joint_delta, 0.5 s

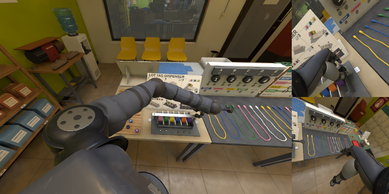R joints 110 55 -73 103 -99 95 -133, 533 -258 504, 0 0 -100, 100 0 0, 96, tips 15 -12 123, 21 106 124, 4 106 125, -13 107 122, -28 104 102. L joints 75 13 -98 68 43 -80 104, 655 90 100, 0 -1 -100, -80 -61 0, 22, tips 22 -20 125, 15 -70 125, 6 -44 74, -10 -40 66, -21 -39 59. Torso joints 768. Base. Head 46 45. Camera 107 55 682, 49 51 -71, 72 -70 0

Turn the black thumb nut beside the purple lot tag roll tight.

R500502501501501500500500 L492525502579485446551495t491496499i500500500m500500500r500500499l500500500 B500500501 E499500
